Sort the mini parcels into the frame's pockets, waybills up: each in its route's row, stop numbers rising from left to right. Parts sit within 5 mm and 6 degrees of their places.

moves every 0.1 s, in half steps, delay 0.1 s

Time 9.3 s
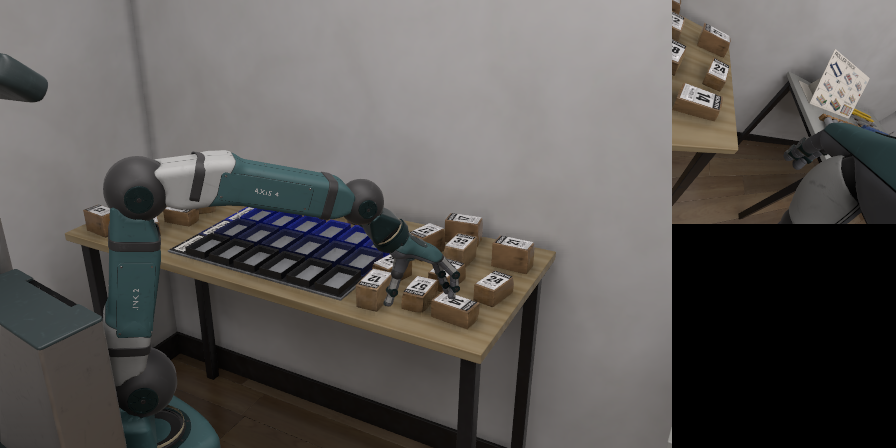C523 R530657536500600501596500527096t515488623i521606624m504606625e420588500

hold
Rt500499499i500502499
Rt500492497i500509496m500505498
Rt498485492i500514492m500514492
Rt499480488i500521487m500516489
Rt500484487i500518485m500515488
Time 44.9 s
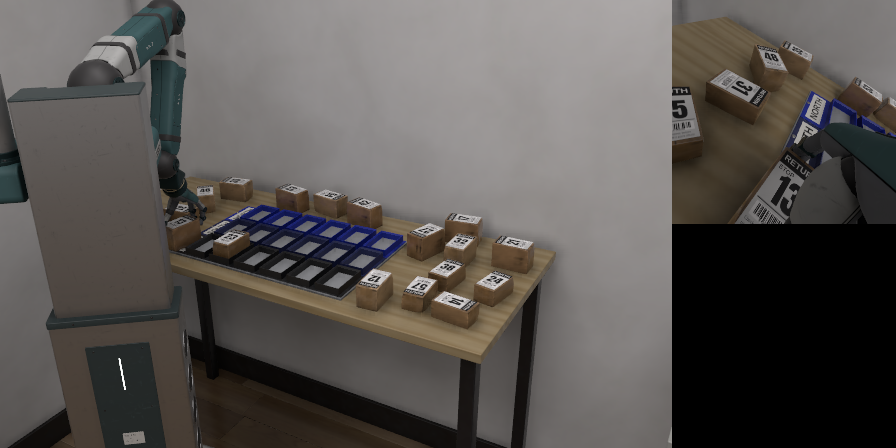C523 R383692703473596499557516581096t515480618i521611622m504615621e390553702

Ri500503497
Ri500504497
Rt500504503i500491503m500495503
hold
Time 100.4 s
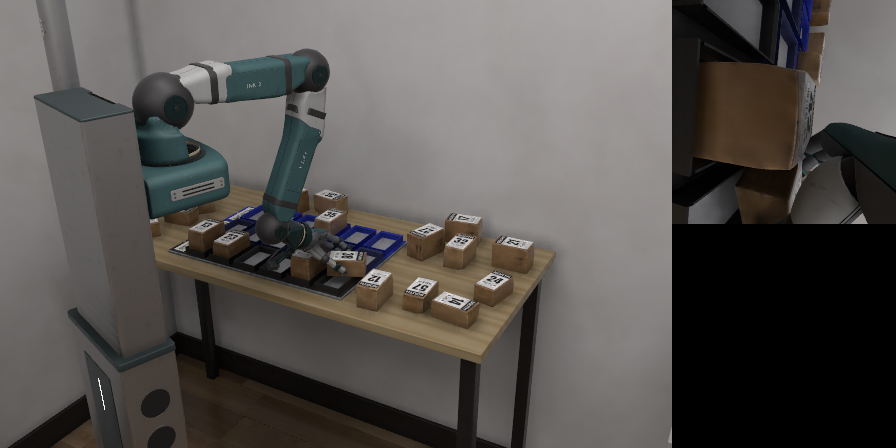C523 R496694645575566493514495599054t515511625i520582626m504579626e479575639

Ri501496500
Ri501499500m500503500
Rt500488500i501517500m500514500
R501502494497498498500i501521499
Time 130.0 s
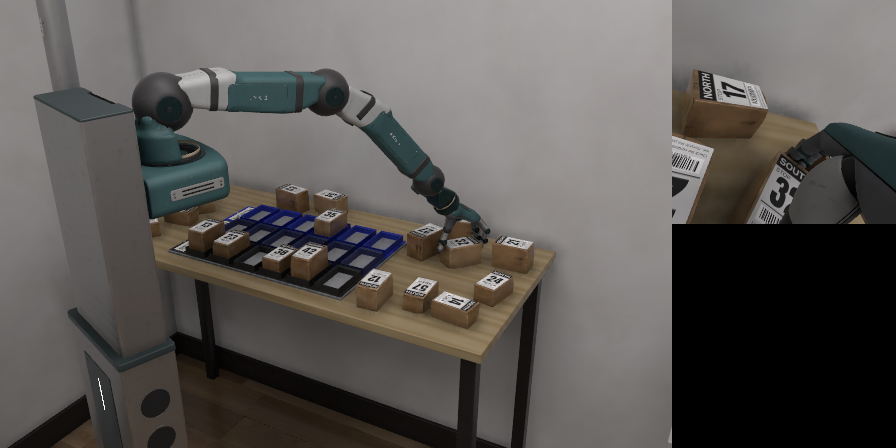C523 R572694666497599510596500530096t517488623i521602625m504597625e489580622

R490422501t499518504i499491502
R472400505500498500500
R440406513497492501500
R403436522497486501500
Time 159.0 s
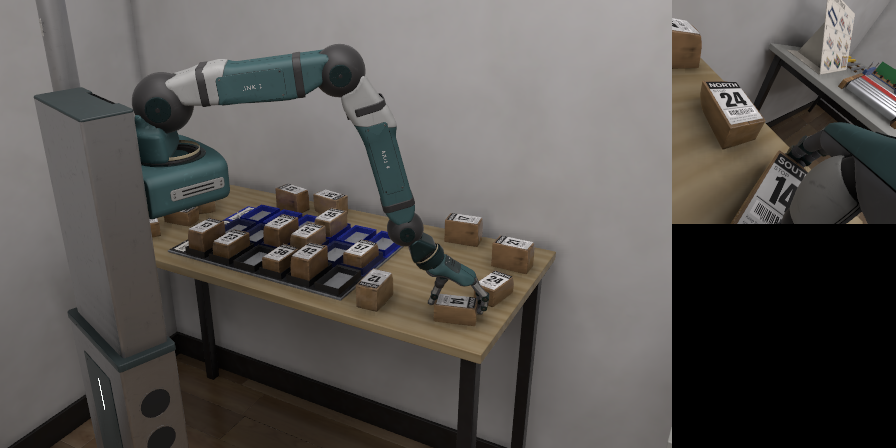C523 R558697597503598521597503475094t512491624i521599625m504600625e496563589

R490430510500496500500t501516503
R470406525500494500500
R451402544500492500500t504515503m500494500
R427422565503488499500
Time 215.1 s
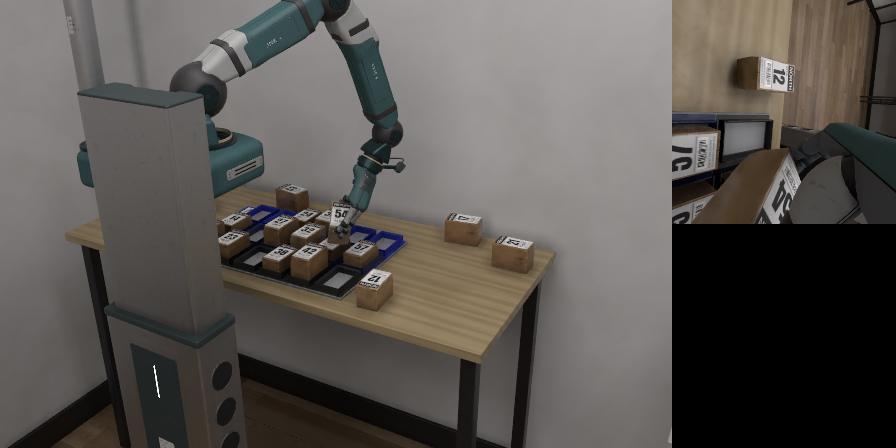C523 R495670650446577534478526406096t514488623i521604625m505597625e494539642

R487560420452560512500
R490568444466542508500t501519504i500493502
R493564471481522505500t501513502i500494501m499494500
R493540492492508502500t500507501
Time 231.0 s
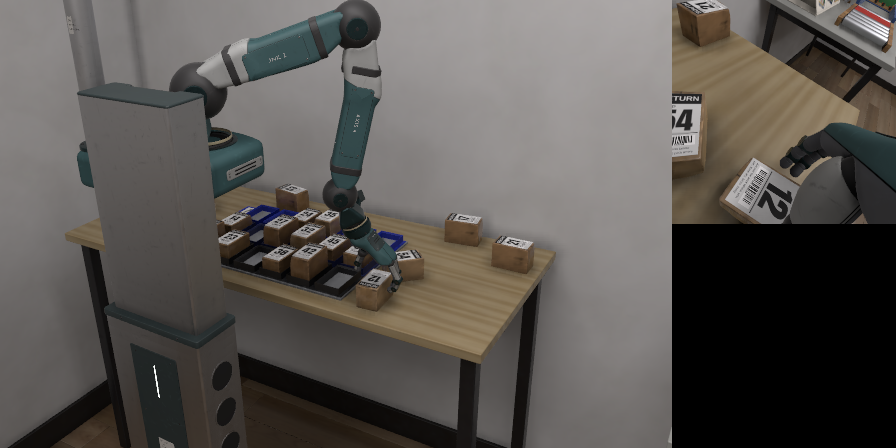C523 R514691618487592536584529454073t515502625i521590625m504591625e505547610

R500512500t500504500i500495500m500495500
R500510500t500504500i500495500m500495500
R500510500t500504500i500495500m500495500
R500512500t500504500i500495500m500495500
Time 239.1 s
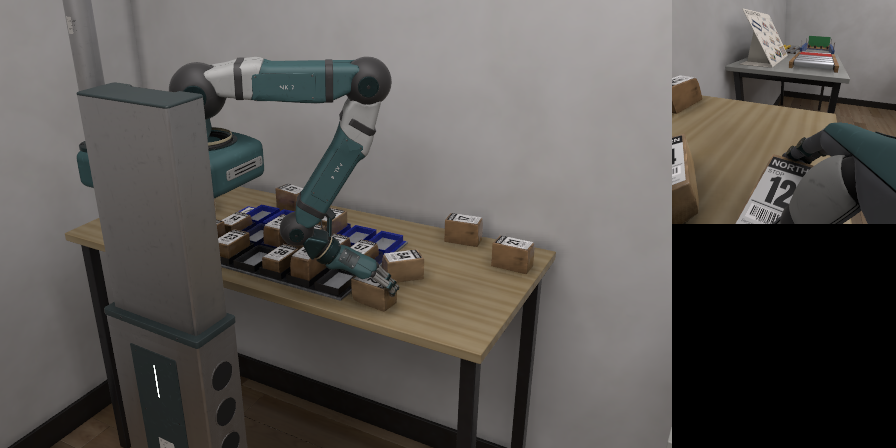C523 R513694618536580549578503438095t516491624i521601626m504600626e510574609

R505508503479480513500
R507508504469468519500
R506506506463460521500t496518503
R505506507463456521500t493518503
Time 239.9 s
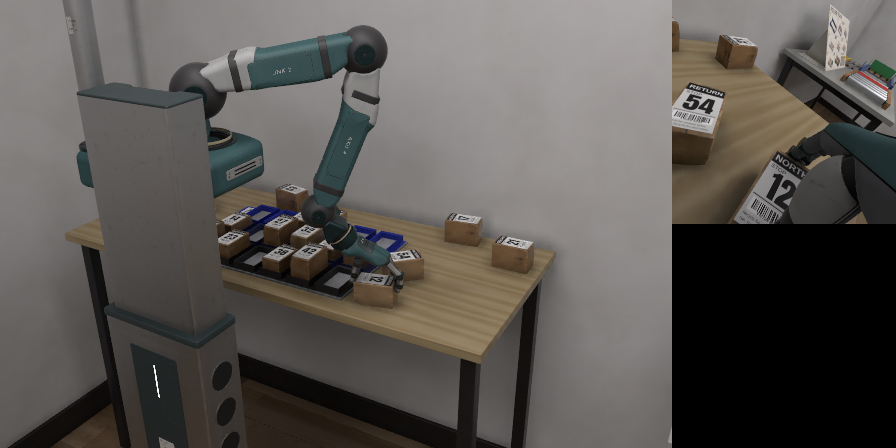C523 R514694618505597523597501474093t514493624i521602625m505601625e509559611

R496452507t499516503i500486503
R491422520499494502500
R480400544500486500500t504516503i499489502m500493500
R470406575501476498500
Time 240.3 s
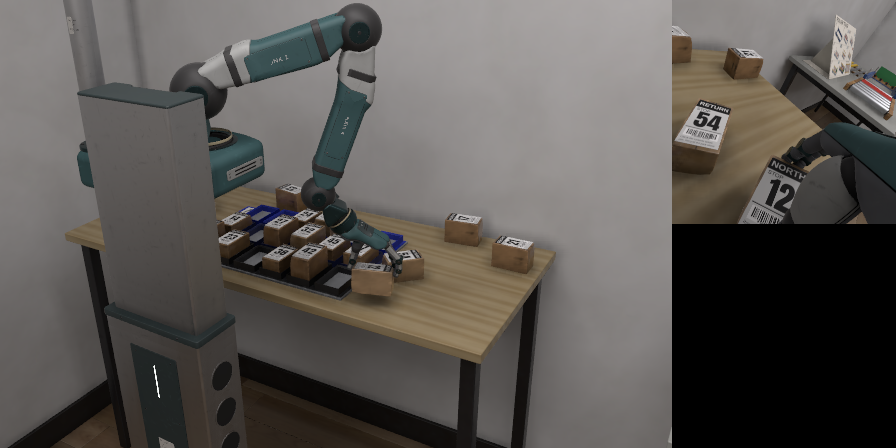C523 R512680622503597523598502479092t513493624i521600626m504600625e503543615

R460430601503468499500
R452460620503462502500
R447480628503458502500
R441494632504458500500
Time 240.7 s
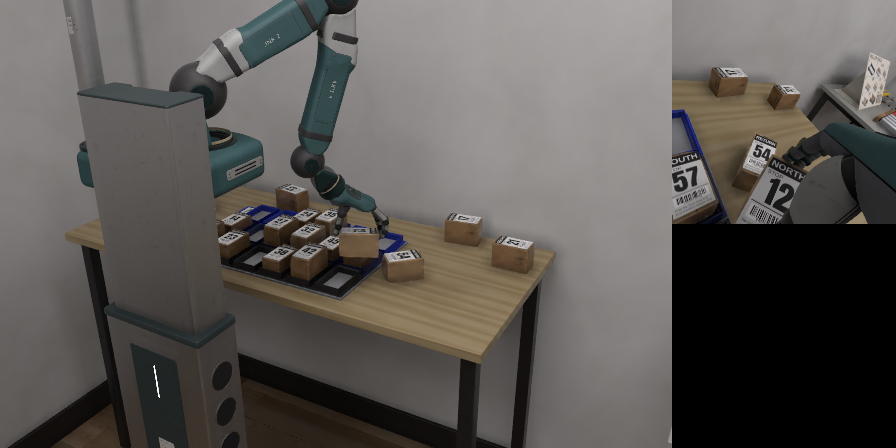C523 R503669644497597524600502505092t515493625i521600626m504600625e493532633

R433500630504456500500
R425502628504456500500
R420500625503458502500
R416500623503458502500
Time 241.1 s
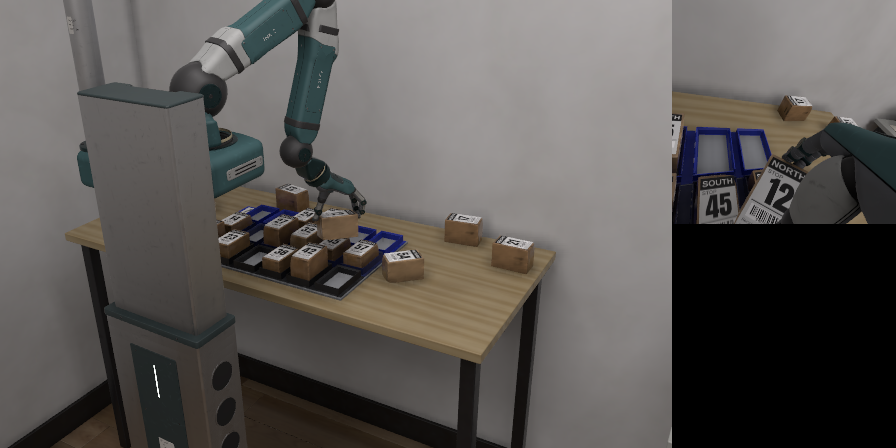C523 R489669669489597524594502534092t515493625i521600626m504600625e481532654

R417500621503460502500
R417502621505462503500
R416500623505464503500
R414500622503466502500
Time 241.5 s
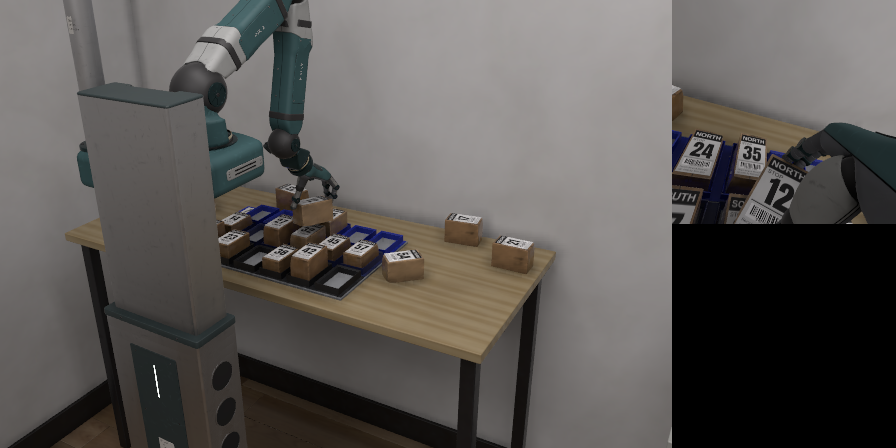C523 R472669692482596522581502558092t515493625i521600626m504600625e465531668

R413500621503468502500
R413500619503470502500t502516503i499489502
R412500618503472504500
R413502616503474504500
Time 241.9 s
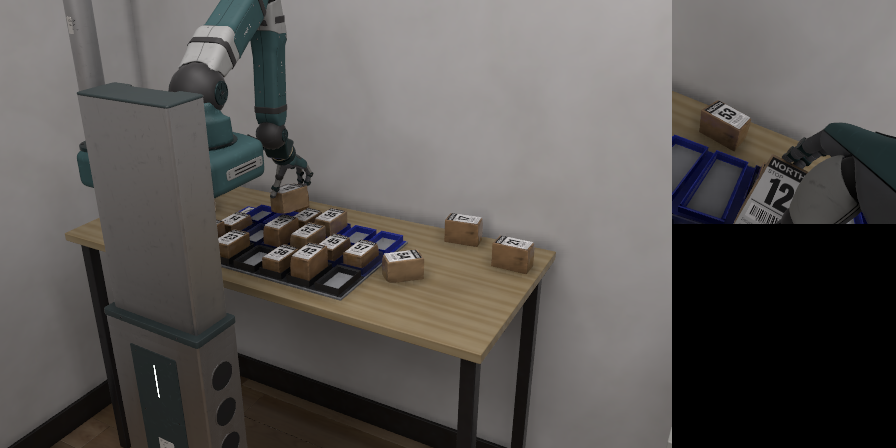C523 R455669716476595518566503575092t516493625i521600626m504600625e449532676

R413508616503478504500
R417524612503480504500
R424548604503482502500
R439564581503488502500
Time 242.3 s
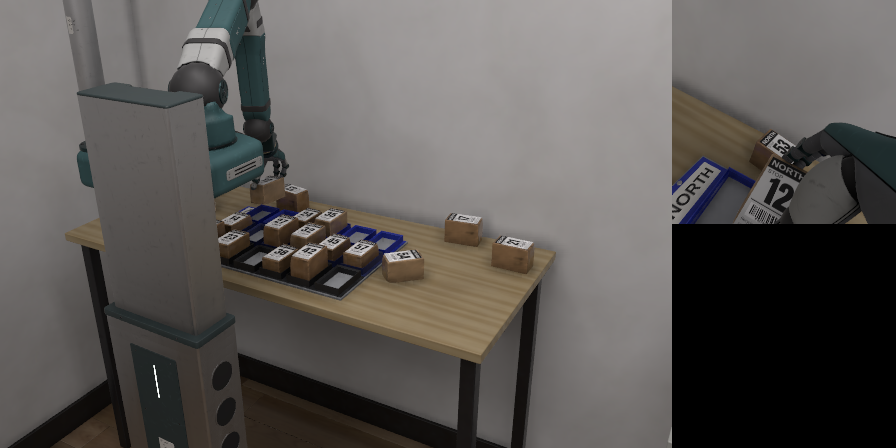C523 R439674738472595515554503584092t516493625i521600626m504600625e437539683

R462570548503494502500
R484556521502498501500
R496528507
hold
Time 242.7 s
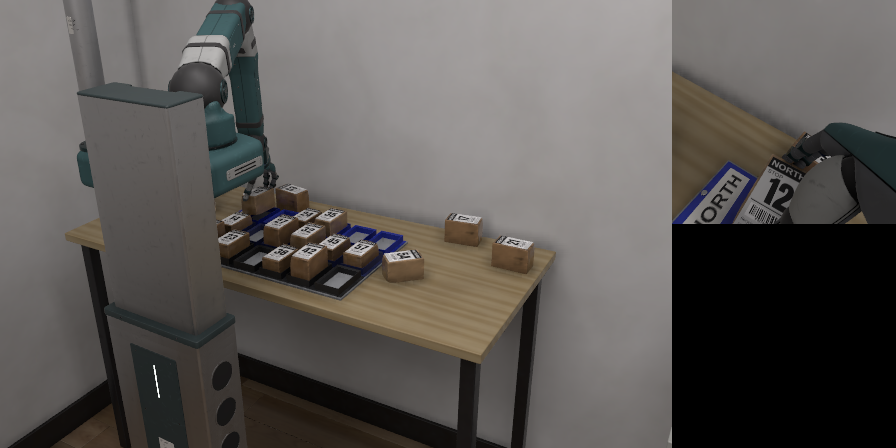C523 R434685745470594515552503586092t516493625i521600626m504600625e435551688

hold
hold
R502512497504500500500
R504522493507500499500t499516503
R503526495
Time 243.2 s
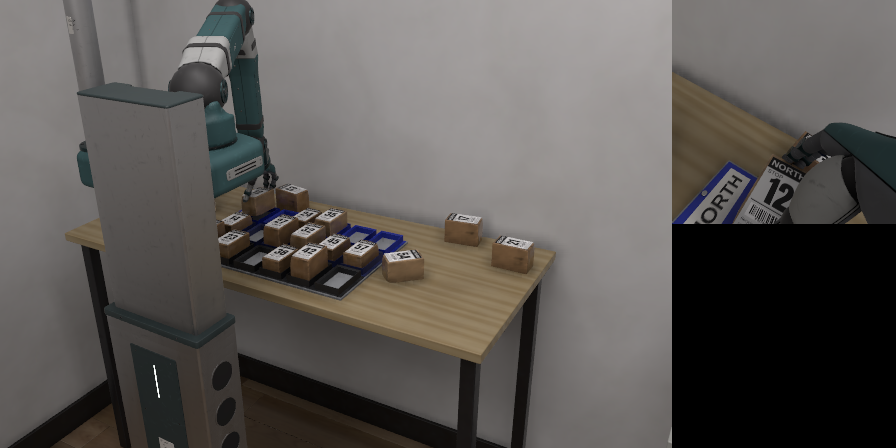C523 R434687745471594517552501586092t516493625i521600626m504600625e435553689

R501524498t500512502i500492501m500496500
R500514500t501504501i500498500m500499500
Rt501499500i500501500m500501500
R500496500t501497499i500503500m500503500
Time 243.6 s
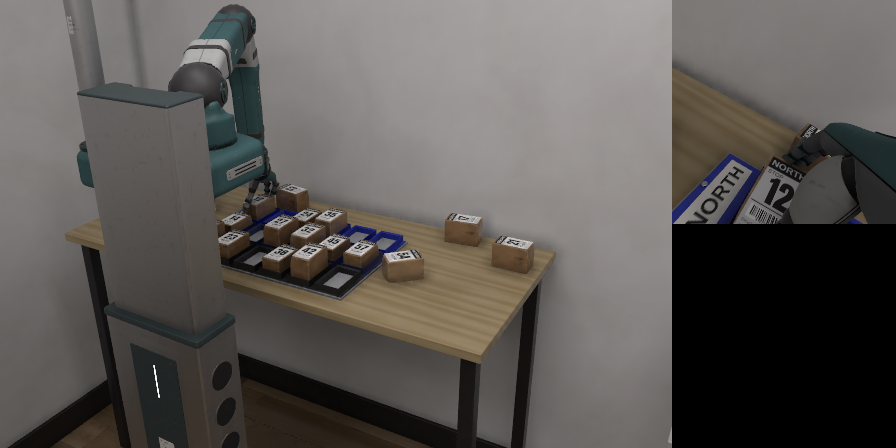C523 R434690744471594518552500586093t516492624i521601625m504600625e435556690

Rt500496499i500504499m500505500
Rm500504500
Rm500504499
Ri500503499m500502500
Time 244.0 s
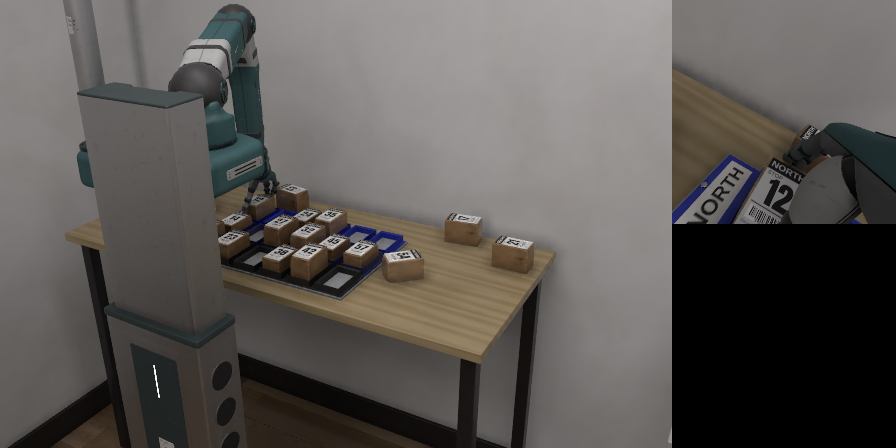C523 R434690744471594518552500586096t516488623i521603625m504605625e435556690

hold
R499496502
R486480508499494497500t499500500
R466464520497484494500t499496498i500506497m500506497
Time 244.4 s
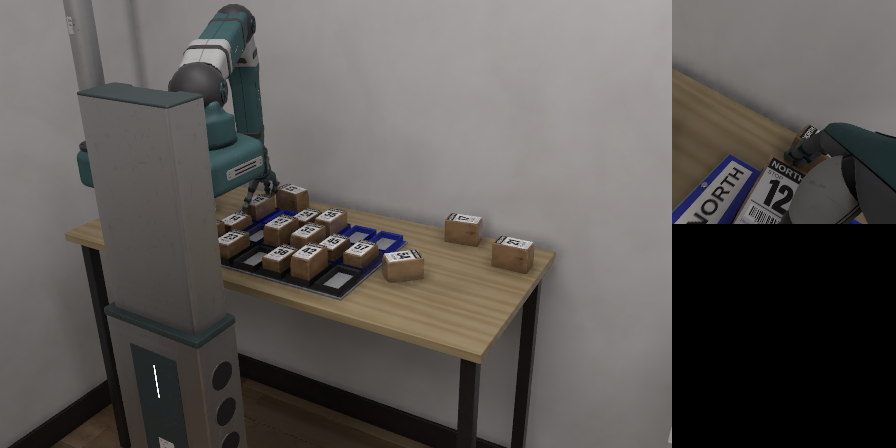C523 R433689745471594518552500586096t516488623i521606624m504607625e434555689

R431464542494468485500t499492496i500508496m500507496
R399476563491454479500t500493496i500508495
R380490573490446476500i500508496
R376496575493444476500
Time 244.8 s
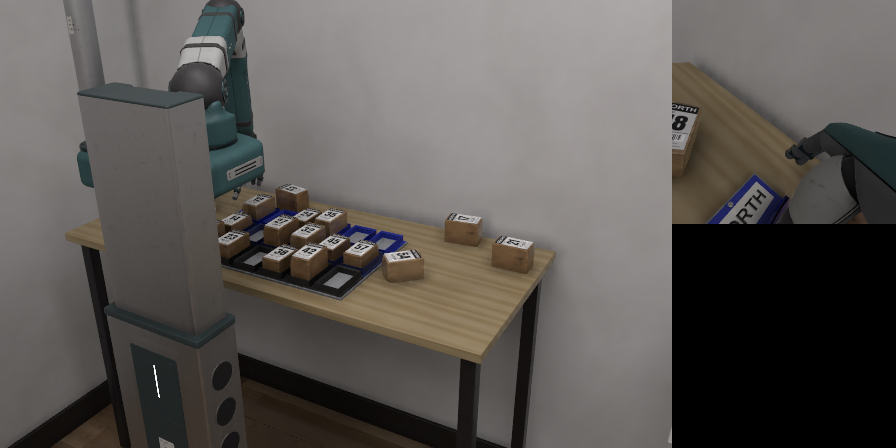C523 R418684754479597507528499596096t515480619i521610622m504613621e423552689

R375502573495446477500
R382508569495450477500t500500499
R403520556496460482500
R431526537498472487500
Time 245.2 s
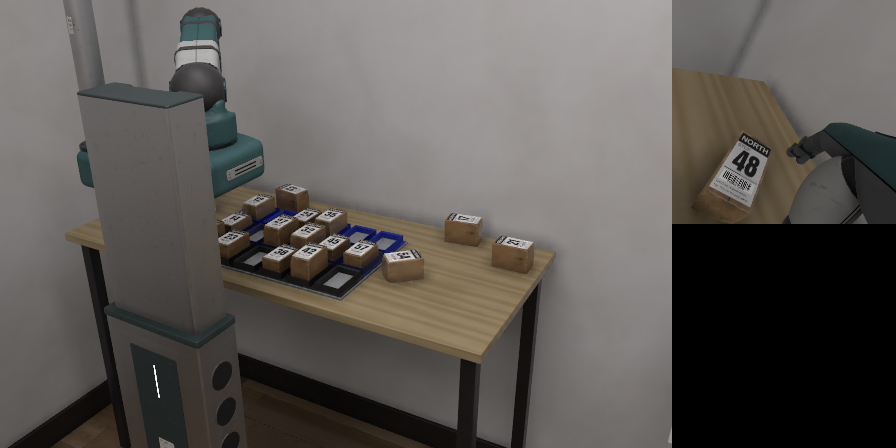C523 R395685768495600497491502600096t515480619i521612622m504614621e411562690

R465520517501486494500
R488508505
R498500499502500501500
hold
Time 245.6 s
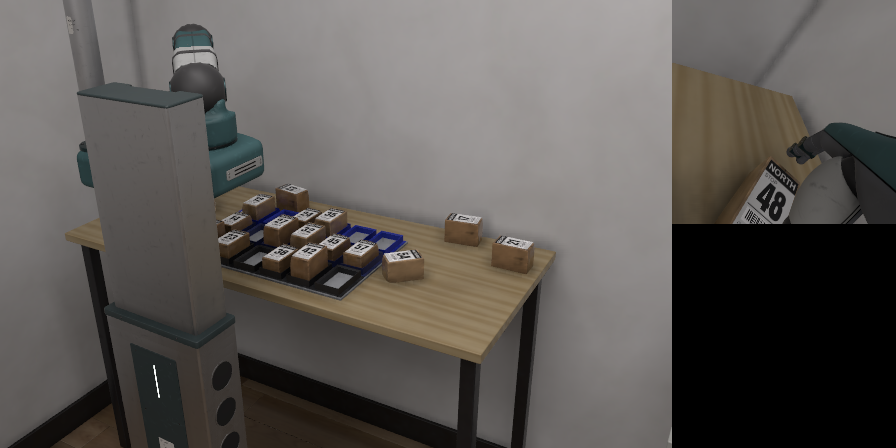C523 R389688772499600497482503598096t515480619i521612622m504614621e409567690

R500500500
R500506500
R500510500t500503502i501495502m500495503
R500512500t500504503i500490504
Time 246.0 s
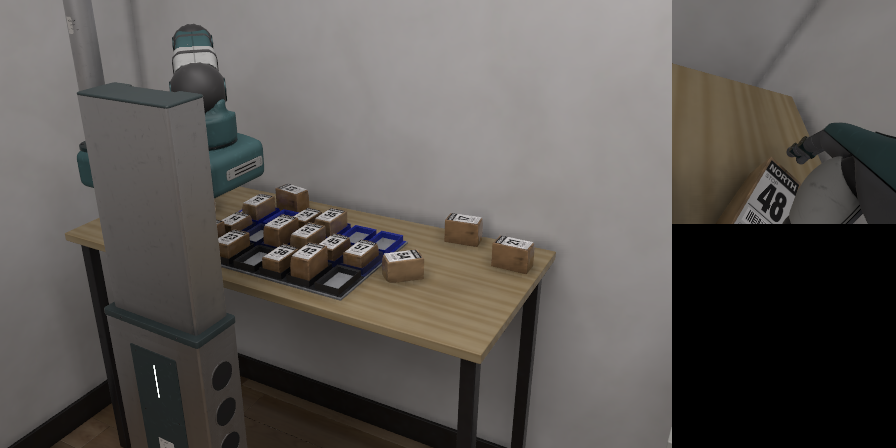C523 R388689772499600497482503598096t515480619i521611622m504614621e409568690

R500512500t500504503m500495503
R501512498t500505503i500495501m500495502
R501512498t500507503i500497500m500495501
R501512498t500507502i500502499m500495500
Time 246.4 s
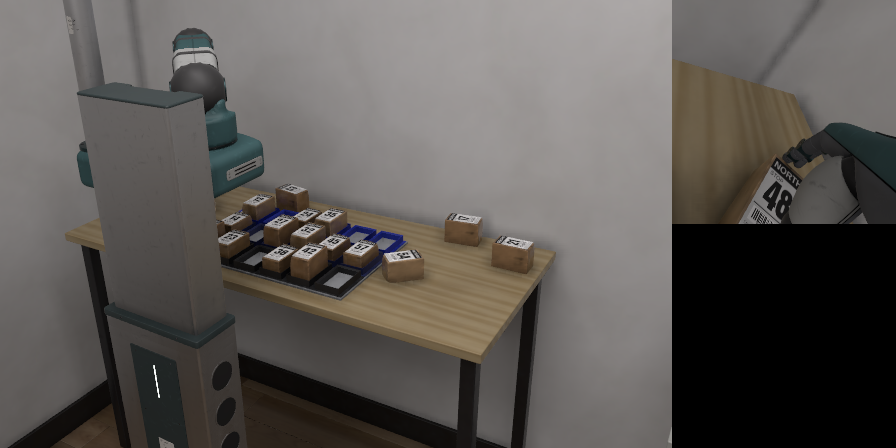C523 R388691772499600497482503598096t515486622i521600626m504607625e408570691

R500512500m500495500
R500512500t500506501m500494500
R500512500t500501500m500494500
R500510500t500503501i500496501m500499500
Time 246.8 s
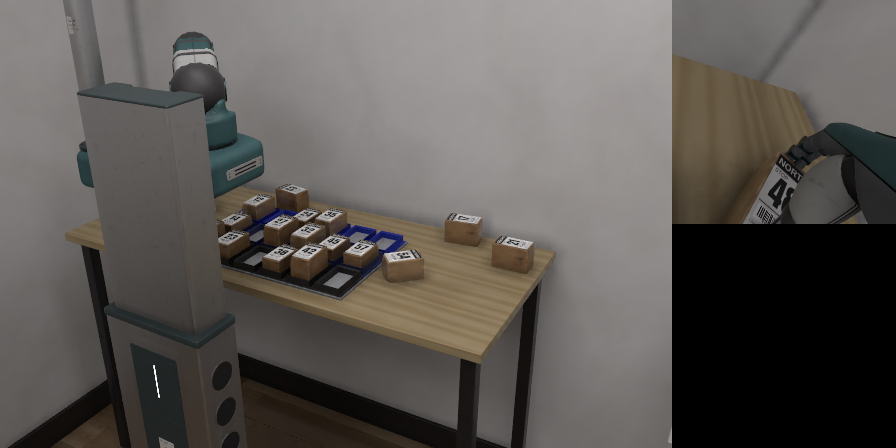C523 R388693772499600497482503598096t515490623i521603625m504601625e408572691

Rt500511503i500492502m500498501
Rt500518505i500489503m500496501
R501504498t500521505i500489503m500494501
Ri500489502
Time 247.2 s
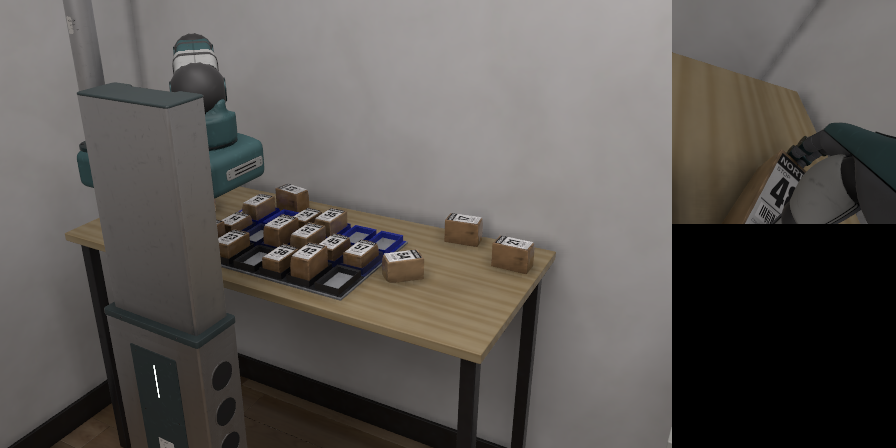C523 R388694772499600497482503598096t515490623i521602625m504601625e408572691

Rt500518504i500487502
R500502500
R501478498
R507446495
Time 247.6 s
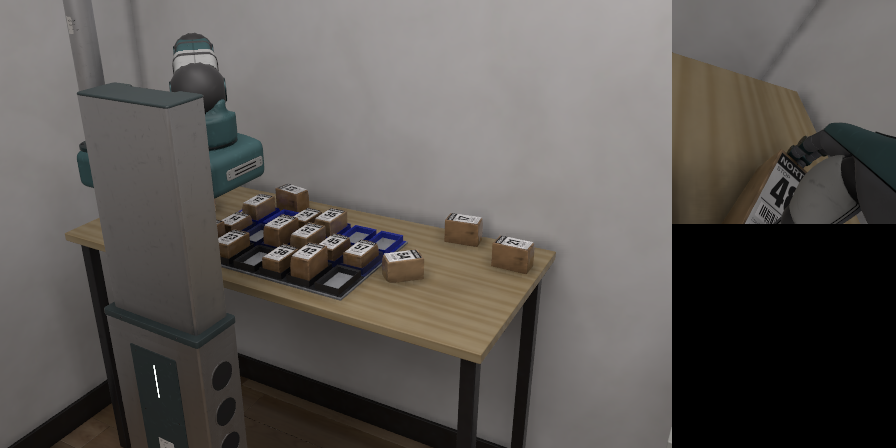C523 R388693771499600496482503598094t515492624i521600625m504601625e408571691

R528412483500502500500
R552398467501506498500
R583414450501510498500
R604440436499512497500
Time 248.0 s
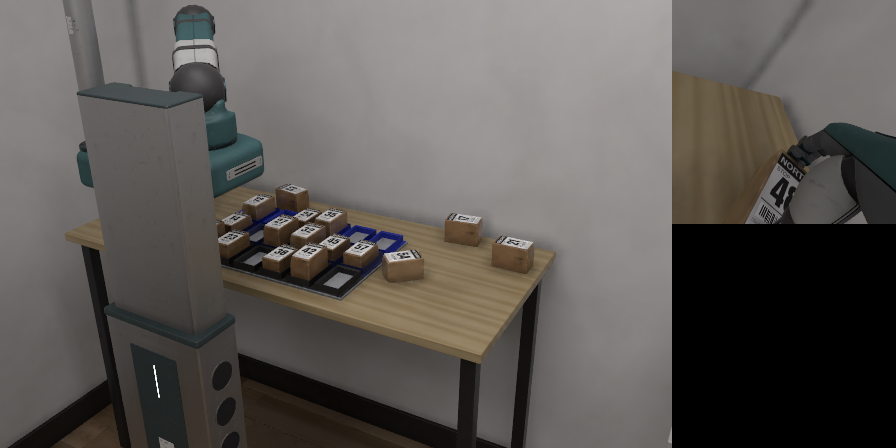C523 R398675765500600498486502599094t515492624i521601625m504601625e413550688

R617468430497514496500
R623486426497516496500
R624498425497518496500
R624500425500518496500
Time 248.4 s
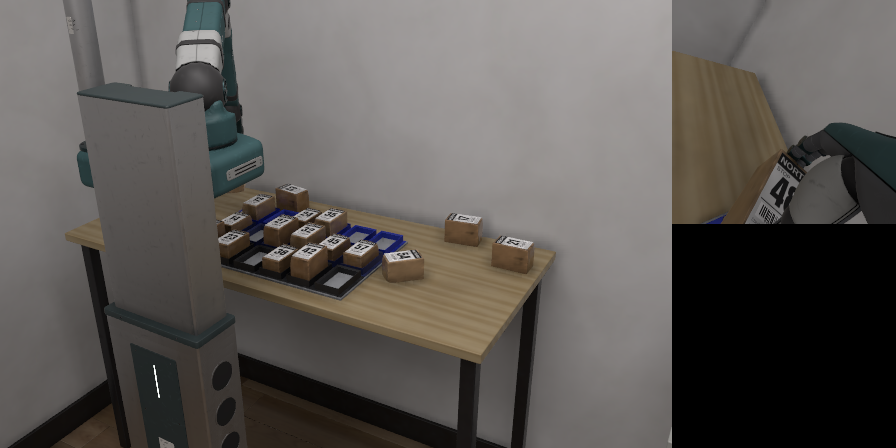C523 R422671751502600497498503600094t515492624i521600625m504601625e425538684

R625500427500520496500
R626500426498522495500t501517503i499489502m500493500
R626498426497522496500
R627500424497524496500
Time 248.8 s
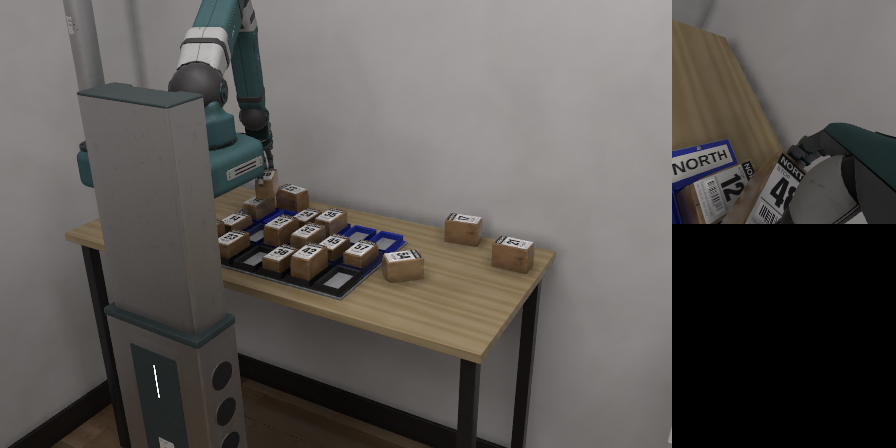C523 R446670736504600497513503599093t515492624i521600625m504600625e439534680

R626500426498524495500
R626500426498524495500
R627500424497526496500
R628500422497528496500
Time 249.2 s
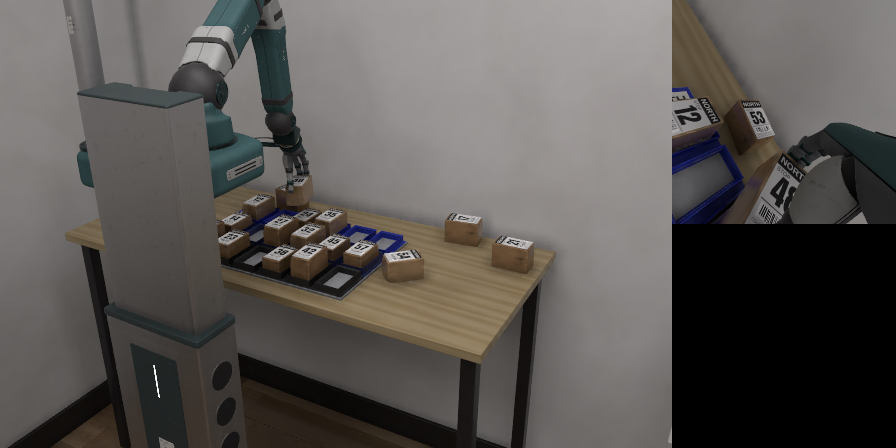C523 R471671721506600495530503595093t516492624i521600625m504600625e454532674

R629502423497528496500
R626506426497528496500
R616524431497526496500
R603544438497522496500
